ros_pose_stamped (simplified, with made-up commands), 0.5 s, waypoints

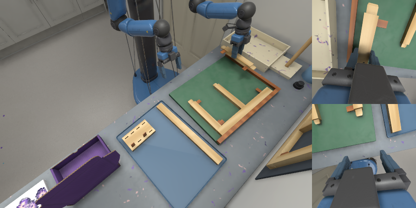R 394 -164 120, 38 0 -93, 0 -100 0, 94. L 528 202 119, 24 -1 -97, 1 -100 2, 35. Base. Camera 825 -563 776, -42 28 -86, 60 80 -4
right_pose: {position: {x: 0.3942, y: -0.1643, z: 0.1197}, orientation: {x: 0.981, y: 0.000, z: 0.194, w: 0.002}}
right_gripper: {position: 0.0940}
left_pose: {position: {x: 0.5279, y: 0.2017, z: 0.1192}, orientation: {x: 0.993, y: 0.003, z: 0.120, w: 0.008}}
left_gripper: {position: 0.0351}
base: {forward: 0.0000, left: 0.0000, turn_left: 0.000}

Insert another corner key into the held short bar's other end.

right_pose: {position: {x: 0.3954, y: -0.1652, z: 0.1189}, orientation: {x: 0.981, y: 0.000, z: 0.193, w: 0.001}}
left_pose: {position: {x: 0.6190, y: 0.1800, z: 0.0974}, orientation: {x: 0.992, y: 0.003, z: 0.125, w: 0.002}}
left_gripper: {position: 0.0000}
